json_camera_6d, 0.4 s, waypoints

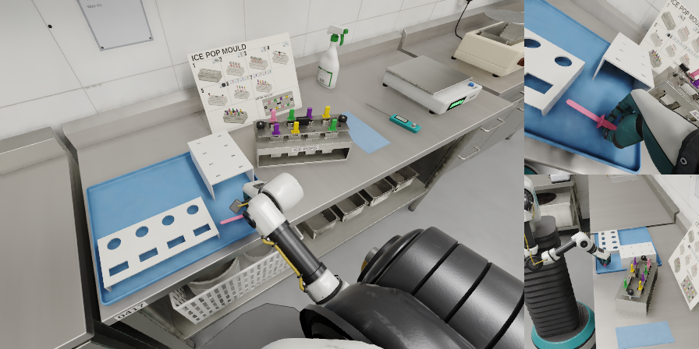R -34 107 754, -11 69 71, -42 -68 60, 5, tips 15 30 125, 16 55 126, 6 43 68, -10 40 61, -21 39 55. Base. Head -37 49. Camera 1557, 0 -66 -75
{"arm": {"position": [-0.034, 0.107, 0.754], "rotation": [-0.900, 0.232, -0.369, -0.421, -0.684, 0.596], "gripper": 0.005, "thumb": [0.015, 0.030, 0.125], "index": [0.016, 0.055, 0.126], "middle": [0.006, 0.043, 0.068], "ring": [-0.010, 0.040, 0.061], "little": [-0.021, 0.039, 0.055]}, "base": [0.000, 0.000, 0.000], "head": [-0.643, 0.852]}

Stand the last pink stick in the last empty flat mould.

{"arm": {"position": [-0.035, 0.098, 0.744], "rotation": [-0.900, 0.232, -0.370, -0.421, -0.685, 0.595], "gripper": 0.000, "thumb": [0.016, 0.040, 0.123], "index": [0.017, 0.047, 0.123], "middle": [0.006, 0.044, 0.064], "ring": [-0.010, 0.041, 0.058], "little": [-0.021, 0.040, 0.052]}, "base": [0.000, 0.000, 0.000], "head": [-0.644, 0.851]}
